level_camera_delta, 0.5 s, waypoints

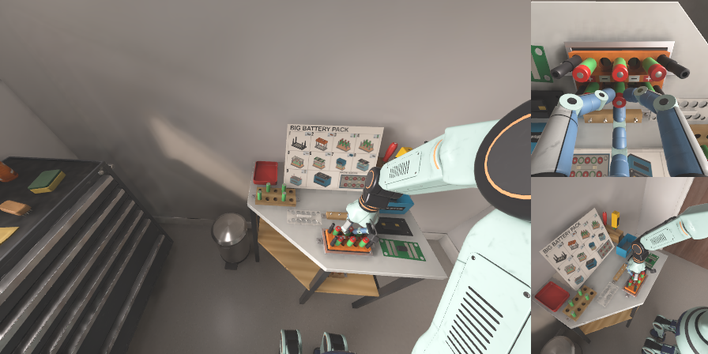R 310 600 315, -1 100 0, -83 -1 56, 13, tips 0 -15 146, 13 7 146, -13 7 146. Base. Camera 682, 0 72 69, 100 0 0

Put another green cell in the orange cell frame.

R500500500499500500509t500496500i504502500m496503500 B500500500
